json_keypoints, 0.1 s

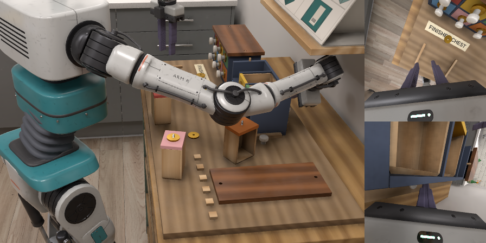R 606 -372 67, 32 66 -68, 39 56 73, 0. L 509 85 106, 0 0 -100, 1 -100 0, 42. Base. Camera -479 -1100 724, 57 64 -51, 75 -66 2
{"right": {"points": [568.1, -451.8, 147.8, 602.6, -377.8, 59.3, 610.3, -366.6, 73.9]}, "left": {"points": [509.6, 85.7, 225.8, 509.7, 54.4, 105.9, 509.1, 116.0, 105.7]}, "base": [0.0, 0.0, 0.000]}

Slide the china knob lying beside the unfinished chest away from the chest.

{"right": {"points": [568.0, -452.0, 146.8, 602.5, -377.9, 58.4, 610.2, -366.7, 73.0]}}
